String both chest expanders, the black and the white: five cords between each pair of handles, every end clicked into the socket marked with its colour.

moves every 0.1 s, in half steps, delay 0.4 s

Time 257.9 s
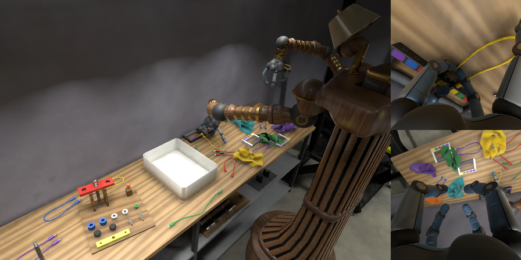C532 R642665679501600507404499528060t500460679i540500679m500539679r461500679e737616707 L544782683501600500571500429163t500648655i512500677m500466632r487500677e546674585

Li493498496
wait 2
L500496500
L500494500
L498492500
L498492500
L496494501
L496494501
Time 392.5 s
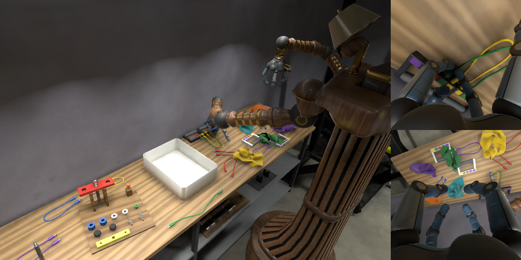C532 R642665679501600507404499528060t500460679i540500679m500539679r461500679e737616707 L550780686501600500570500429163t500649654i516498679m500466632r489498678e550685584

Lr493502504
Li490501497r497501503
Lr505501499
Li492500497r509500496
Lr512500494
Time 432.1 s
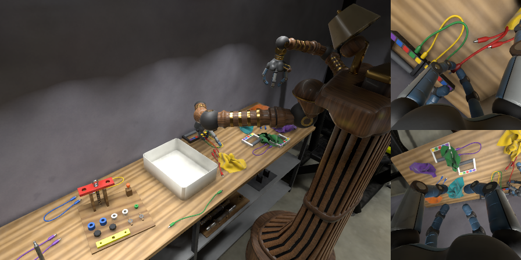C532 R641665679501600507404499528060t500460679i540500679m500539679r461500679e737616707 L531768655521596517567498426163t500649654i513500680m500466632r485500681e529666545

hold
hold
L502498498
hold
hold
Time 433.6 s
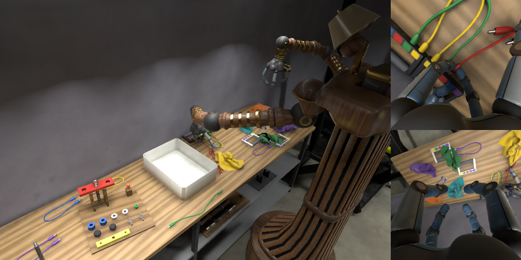C532 R642665679502600507404499528060t500460679i540500679m500539679r461500679e737616707 L524779664518597517568500427163t500649654i513500680m500466632r485500681e533674557

L498502502i503499501r500498499
Li504498502
L500502502i504497502r499496500
Lr498497502
Li501496501
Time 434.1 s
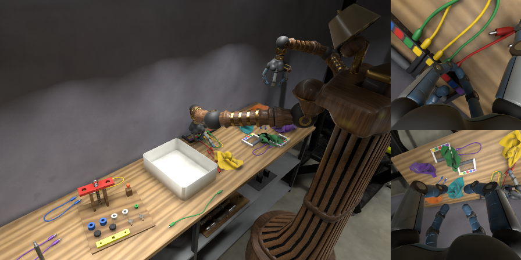C532 R642665679501600507404499528060t500460679i540500679m500539679r461500679e737616707 L522779666517597517569500427163t500649654i508501678m500466632r491501679e534673560

L504500497
L505500495
Li495503498r502503499
Li492506496r503506498
Li489508494r504508497
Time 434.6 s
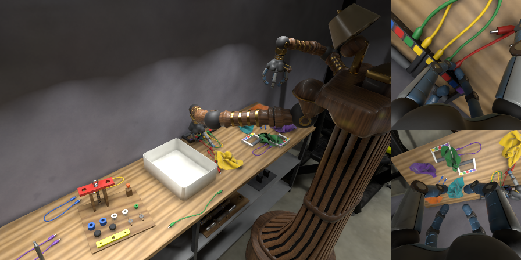C532 R642665679501600507404499528060t500460679i540500679m500539679r461500679e737616707 L521780667517597517569500428163t500649654i513499680m500466632r489498679e534673561

Li491505494r504505497
Li493502495r505502497
Li496497497r504497498
Li498493498r505493498
R502500498 Li500490500r505489498
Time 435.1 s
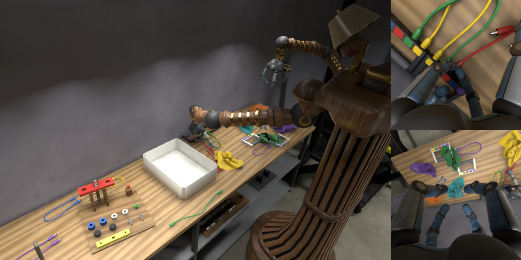C532 R642665679501600507404499528060t500460679i540500679m500539679r461500679e737616707 L522780667517597517569500427163t500649654i509503679m500466632r490502679e534673560

R497508492500502500500e493482495 Li501489501r505489499
R487520484500504500500e491466491 L502502500
R475538469500510500500e471484496
R461556457498514502500e450512503
R450572447498516502500e432530506 Li499513500r494513501
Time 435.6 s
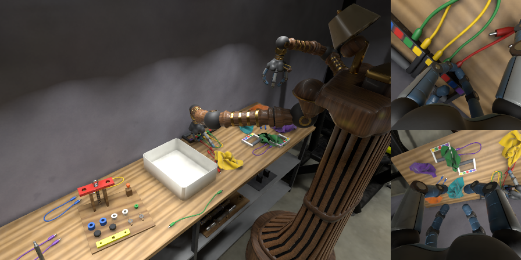C532 R642665679501600507404499528060t500460679i540500679m500539679r461500679e737616707 L522780667517597517569500427163t500649654i509498677m500466632r491498678e534673560

R443582442498518502500e422536504 Li498513499r492513502
R442586436498520502500e417542500 Li497513499r492513501
R442584434499520504500e417544496 Li497511498r493510500
R442584436499520504500e414546491 Li499508499r498504500
R444584436498520502500e413550487 Li500501500r504496500
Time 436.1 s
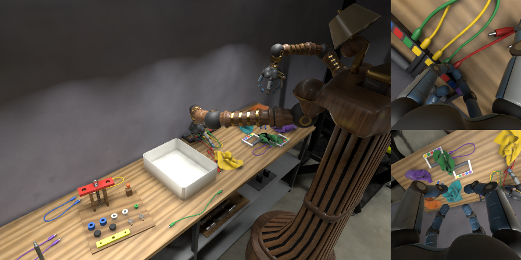C532 R633678670502600507408500538060t500460679i540500679m500539679r461500679e727614707 L522780666517597517569500428163t500649654i511494679m500466632r493494678e534673560

R442584436497518505500e416554482 Li502490501r508487499
R442586438497518505500e422554479 Li503487502r508487499
R442586438499520504500 Li502487501r508487498
R442586438499520504500 Li500487500r510490496
R442584438499520504500 Li497491499r510496495
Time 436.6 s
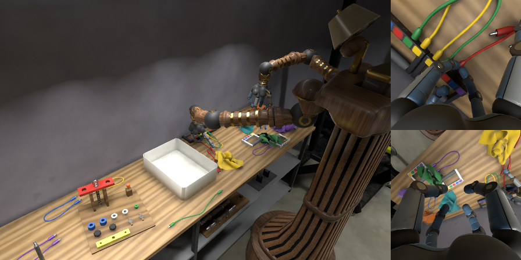C532 R616702653503600505417500556060t500460679i540500679m500539679r461500679e702625704 L522780667517597517569500427163t500649654i508509678m500466632r484508680e534673560

R442584438499520504500e427560460 Le506506513
R442586438499520504500e431558456
R442586438497520505500e434562451
R442586438497520505500e438566447
R442582438499520504500e441568442 Li492513495r492513502
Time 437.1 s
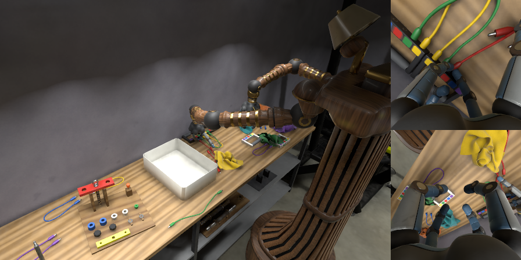C532 R599727635502600503429500570060t500460679i540500679m500539679r461500679e679640696 L522780666517597517569500427163t500649654i514492681m500466632r493491678e534673560

R447574445499518504500e454570446 Li491513495
R457564454499514504500e465560453 Li490513494r492513501
R471544468499510504500 Li490511493r494512500
R485526480501506504500 Li493507496r498507499
R495510491 Li497501499r505500499
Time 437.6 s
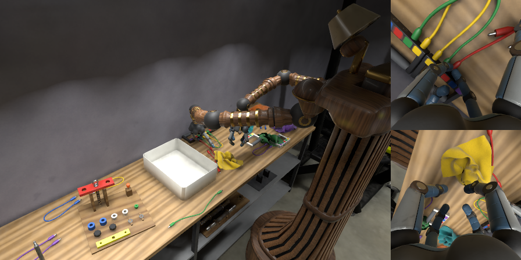C532 R582751618502600501444500583060t500460679i540500679m500539679r461500679e660657681 L522780667517597517569500427163t500649654i513493681m500466632r493493678e534673560

hold
hold
Li505490503r508489498
Li508487504r511487496
Li510487505r512487495
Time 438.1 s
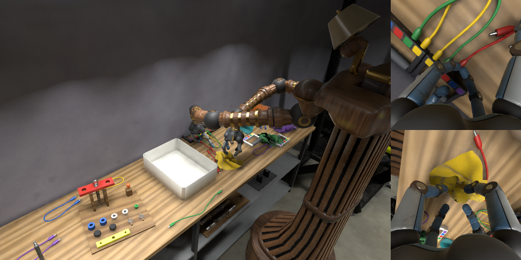C532 R575762610501600500451500587060t500460679i540500679m500539679r461500679e654666672 L522780667517597517569500427163t500649654i505508676m500466632r483509680e534673560

Li508488503r511489494
Li502495500r506496496
Li494503497r500503499
hold
Lr492508504
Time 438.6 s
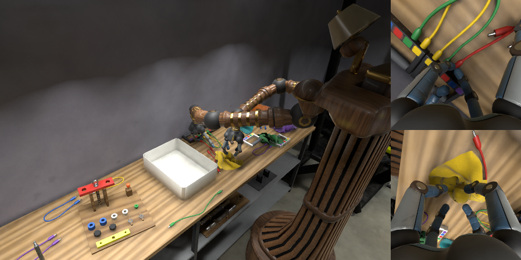C532 R575762610500600500451500587060t500460679i540500679m500539679r461500679e654666673 L522780666517597517569500427163t500649654i514496681m500466632r494496678e534673560

hold
Lr494505503
L504496497r497502502
Lr499500501
L502496500
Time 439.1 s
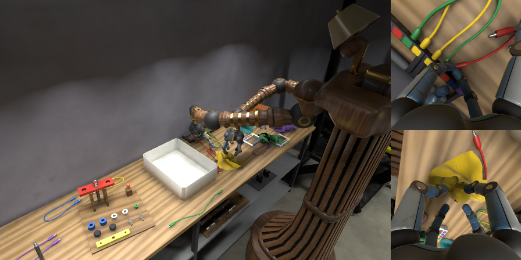C532 R574762610500600500451500587060t500460679i540500679m500539679r461500679e654666673 L522780667517597517569500427163t500649654i513496680m500466632r495496676e534673560

hold
hold
R502512500
R502526500
R504540499
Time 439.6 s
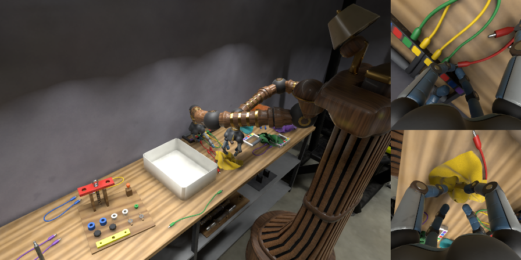C532 R574762610500600500451500587060t500460679i540500679m500539679r461500679e654666673 L522780666517597517569500427163t500649654i511496679m500466632r490500679e534673560

R504548499
R504552499e498528486
R502548500e498524486
R502542500e500526488
R504532499e499520490
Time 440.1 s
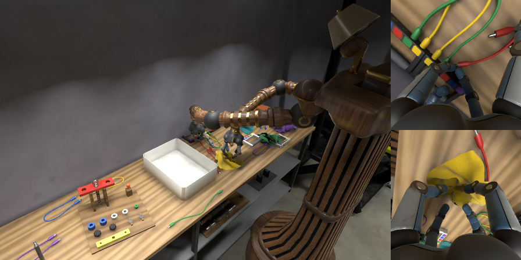C532 R574767610500600500451500587060t500460679i540500679m500539679r461500679e654670672 L522780666517597517569500427163t500649654i511496679m500466632r490500679e534673560

R504516499
Rm501504502
Rm501505503
hold
Rm501506504
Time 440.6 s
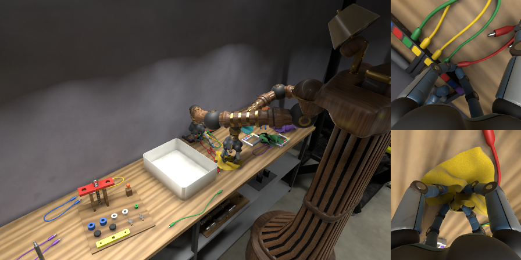C532 R574779610500600501451499587057t500460679i540500679m499537677r461500679e654676669 L522780666517597517569500427163t500649654i511496679m500466632r490500679e534673560

Rt500503500i498500500m501504503r503500500
R504508499t500505500i496500500m501500502r505500500
Rt500505500i496500500m501499502
Rt500505500i496500500m501499502r505500500
Rt500505500i495500500m501505502r505500500
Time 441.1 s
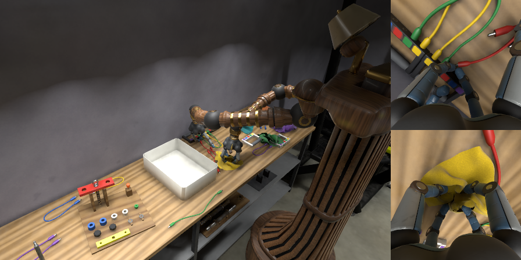C532 R574780610499600501451498587057t500460679i540500679m499537677r461500679e654675669 L522780667517597517569500427163t500649654i511496679m500466632r490500679e534673560

Rt500505500m501505502r505500500
Rt500505500i495500500r506500500
Rt500505500i495500500r506500499
Rt500505500i495500500m501505502r506500499
Rt500505500i495500500r506500500
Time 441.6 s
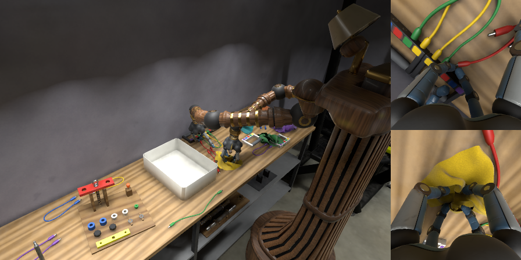C532 R574780611499600502451498587048t500467679i535500679m499534677r466500679e654675669 L522780667517597517569500427163t500649654i511496679m500466632r490500679e534673560

Rt500505500i495500500r506500500
Rt500506500i494500500m501505503r506500500
Rt500506500i494500500m501506503r508500499
Rt500506500i493500500r508500499
Rt500506499i493500499r508500498
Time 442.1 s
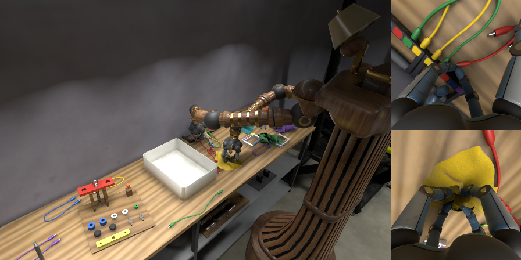C532 R574780610499600501451498587042t500475679i528500679m499536676r473500679e654675669 L522780666517597517569500427163t500649654i511496679m500466632r490500679e534673560

Rt500506500i492500499r508500499
Rt500506500i492500499r508500499
Rt500506500i492500499r506499499
Rt500508499i491500499r503499498
Ri495500497r503499497
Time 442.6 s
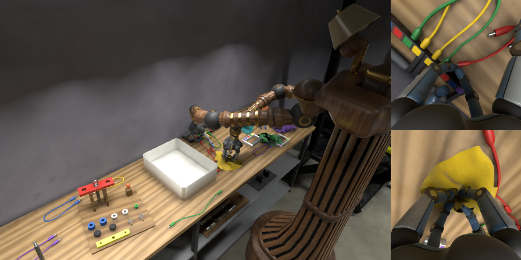C532 R574780610499600501451498587035t500483679i522500680m499537676r479500680e654675669 L522780666517597517569500427163t500649654i511496679m500466632r490500679e534673560

Rt500515491i478500487m501488497r524499487
Rt500526482i462499473m501471487r541499474
Rt500532475i452498461m501460478r550499462
Rm500466480
Ri455497463m500478487r547497463
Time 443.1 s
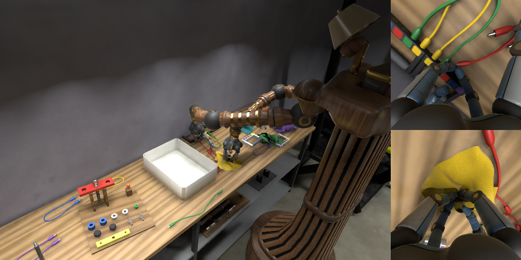C532 R574780610499600501451499587030t500488681i518501682m499538676r480501681e654675669 L522780666517597517569500427163t500649654i511496679m500466632r490500679e534673560

Rm500480488
Ri455497463
hold
hold
hold
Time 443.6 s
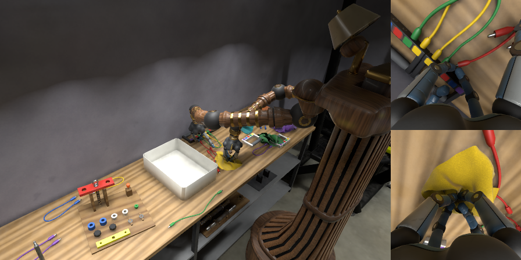C532 R574780610500600501451499587007t500493678i514503679m500519670r485503679e654676669 L522780666517597517569500427163t500649654i511496679m500466632r490500679e534673560

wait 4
R504492499
R506480499
R506466501
R504454501
R506446501e499474510
R512446502e502468514
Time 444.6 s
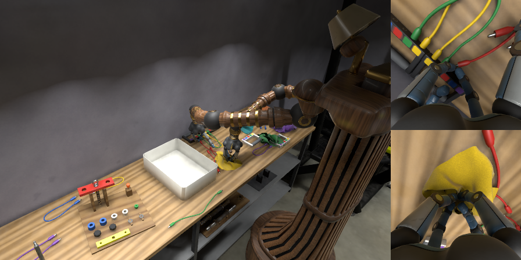C532 R574779610500600500451500587006t500493678i514503679m500519670r485504679e654675669 L522780667517597517569500427163t500649654i511496679m500466632r490500679e534673560

R518442501e507466519
R523440505e511468523
R527440506
R531438505
R531438504
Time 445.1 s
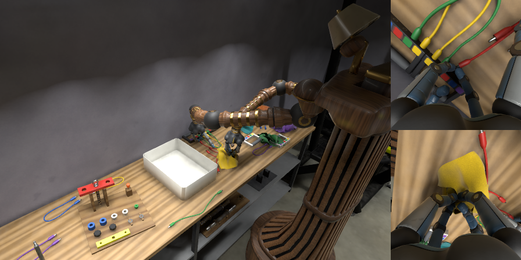C532 R576766611500600500451500587006t500493678i514504679m500519670r485504679e655669673 L522780666517597517569500427163t500649654i511496679m500466632r490500679e534673560

R529442504e513468518
R525454504
R517466504
R508484501
R504494499
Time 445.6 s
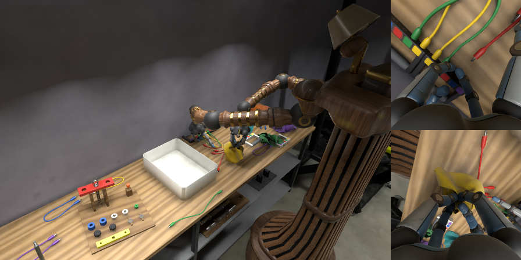C532 R583749612499600500451500587006t500493678i513504679m500519670r486504679e660661680 L522780667517597517569500427163t500649654i511496679m500466632r490500679e534673560

hold
hold
hold
hold
hold
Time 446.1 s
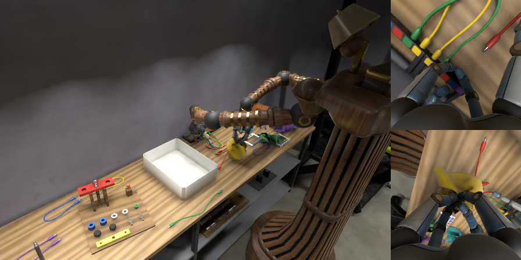C532 R586743613500600500451500587006t500493678i513504679m500519670r486504679e662656682 L522780667517597517569500427163t500649654i511496679m500466632r490500679e534673560

hold
hold
hold
hold
hold
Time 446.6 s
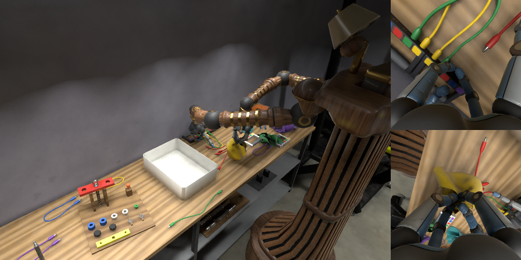C532 R586743613500600500451500587006t500493678i513504679m500519670r486504679e662656682 L522780667517597517569500427163t500649654i511496679m500466632r490500679e534673560

hold
R510490501500498500500
R517480504500494500500
R525466504500488500500
R533456507500484500500e519472519
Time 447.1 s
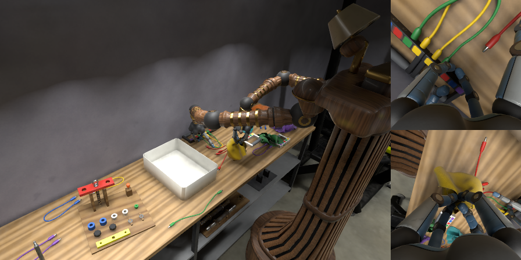C532 R586743613500600500451500587006t500493678i513504679m500519670r486504679e662656682 L522780667517597517569500427163t500649654i511496679m500466632r490500679e534673560

R537452507500482500500e521466521
R537450507500482500500
R535452507500484500500
R535456507500484498500
R529464504500486498500
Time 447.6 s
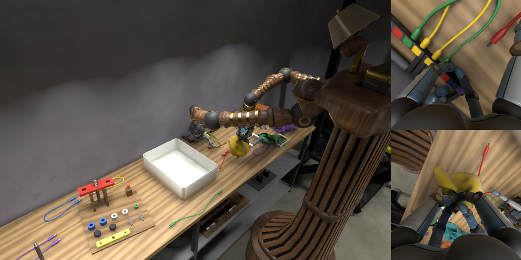C532 R592735614500600500443500582006t500493678i513504679m500519670r486504679e665652686 L522780667517597517569500427163t500649654i511496679m500466632r490500679e534673560

R519476503500492500500
R510488501500496498500
hold
R502498500
hold
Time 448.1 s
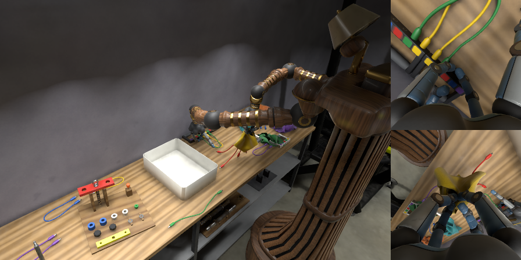C532 R600724616499600500431500573006t500493678i513504679m500519670r486504679e671645691 L522780667517597517569500427163t500649654i511496679m500466632r490500679e534673560

hold
hold
hold
hold
hold
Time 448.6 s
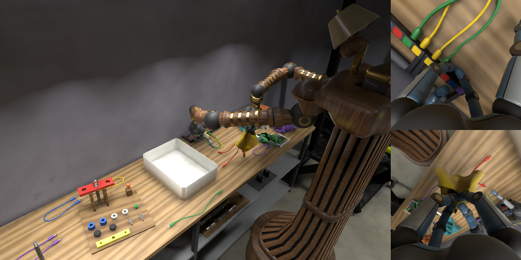C532 R601723616500600500430501572006t500493678i513504679m500519670r486504679e672644691 L522780666517597517569500427163t500649654i511496679m500466632r490500679e534673560

hold
hold
hold
hold
L504490497
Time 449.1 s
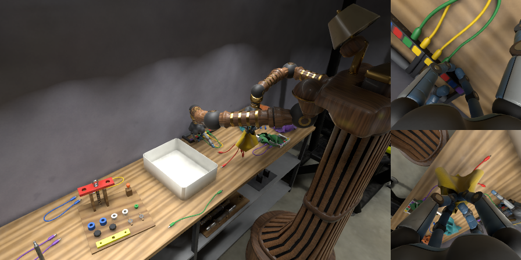C532 R601723616500600500430501572006t500493678i513504679m500519670r486504679e672644691 L522780667517597517569500427163t500649654i511496679m500466632r490500679e534673560

L506480497
R504498499502500502500 L506468497
L506462497
L504466497
L504474497
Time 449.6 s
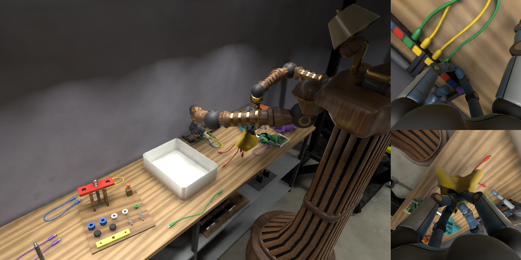C532 R601723616500600500430501572006t500493678i513504679m500519670r486504679e672644691 L522779666517597517569500428163t500649654i511496679m500466632r490500679e534673560

hold
L504496499
hold
hold
hold
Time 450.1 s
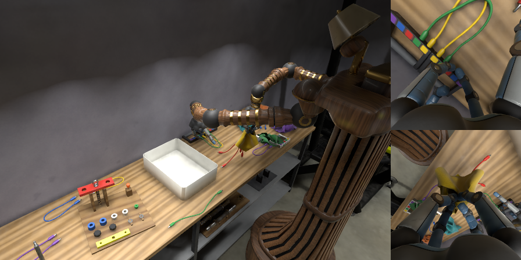C532 R601723616500600500431500572006t500493678i513504679m500519670r486504679e672644691 L522771666517597517569500428163t500649654i511496679m500466632r490500679e532669557

Lt500486512i508504501r492500501
Lt500471521
Lt500472519i508503501r492500501
Lt500468516i504501500r494500500
Lt500466512r497500499
Lt500469509
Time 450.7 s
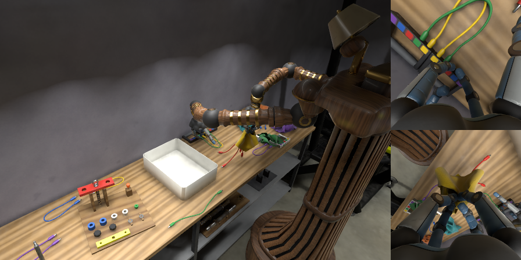C532 R601723616500600500431500572006t500493678i513504679m500519670r486504679e672644691 L522771666517597517569500427156t500642661i514498679m500466632r487500679e532669557

Lt500475504
Lt500482501
Lt500485499
Lt500486498
Lt500487497
